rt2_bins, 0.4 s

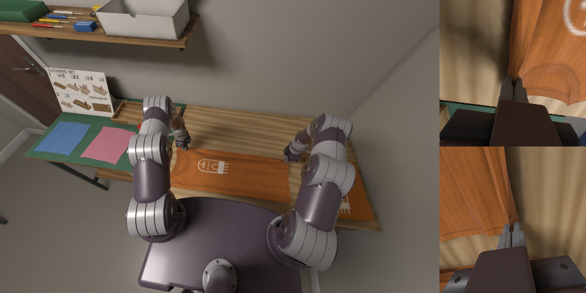R 496 -316 847, -1 0 -100, 100 -1 -1, 6. L 493 295 848, -1 0 -100, -100 1 1, 6. Base. Camera 13 10 1687, 53 8 -85, 15 -99 0

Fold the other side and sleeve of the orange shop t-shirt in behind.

0 141 128 116 128 128 128 242 141 128 115 128 128 128 244 128 128 128
